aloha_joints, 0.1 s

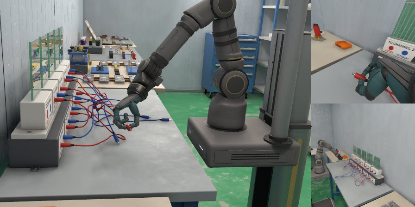R joints 0 7 9 133 89 29 -73, 423 180 96, -14 53 -84, 97 25 0, 1, tips 14 29 90, 15 48 92, 6 38 53. Torso joints 538. Base. Camera 500 1141 439, -15 -95 -26, -99 15 5
[0.006, 0.129, 0.161, 2.320, 1.550, 0.498, -1.271, 0.02, 0.014, 0.029, 0.090, 0.015, 0.048, 0.092, 0.006, 0.038, 0.053, 0.538, 0.000, 0.000, 0.000]

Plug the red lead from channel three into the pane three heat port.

[-0.061, 0.124, 0.221, 2.324, 1.655, 0.413, -1.284, 0.00, 0.018, 0.045, 0.082, 0.019, 0.032, 0.081, 0.006, 0.038, 0.053, 0.538, 0.000, 0.000, 0.000]
